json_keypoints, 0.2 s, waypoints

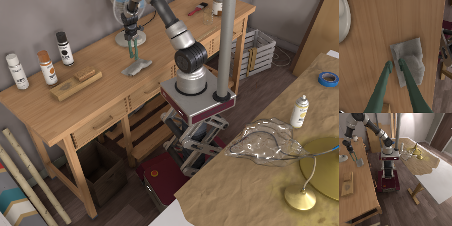R 135 -487 912, 0 -1 -100, -41 91 -1, 19. Camera 789 1157 2111, -34 -64 -69, -87 50 -3
{"arm": {"points": [134.5, -486.2, 1031.8, 142.5, -504.7, 911.9, 126.7, -469.2, 911.7]}}

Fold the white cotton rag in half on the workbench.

{"arm": {"points": [166.7, -459.2, 1037.5, 175.7, -478.9, 917.7, 157.7, -441.1, 917.4]}}
